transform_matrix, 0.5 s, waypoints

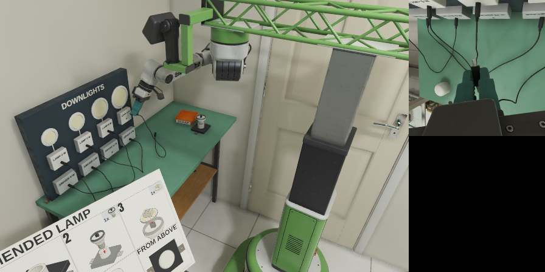R 745 113 290, 24 43 -87, 34 -88 -33, 11. Base. Camera -165 960 961, 44 -71 -55, -84 -54 2
matrix: 0.909 0.339 0.242 0.745 0.215 -0.879 0.425 0.113 0.356 -0.335 -0.872 0.290; gripper: 0.011
base: 0.000 0.000 0.000

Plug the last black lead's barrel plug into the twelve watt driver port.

matrix: 0.956 0.090 0.279 0.793 -0.149 -0.671 0.726 0.132 0.252 -0.736 -0.628 0.162; gripper: 0.000
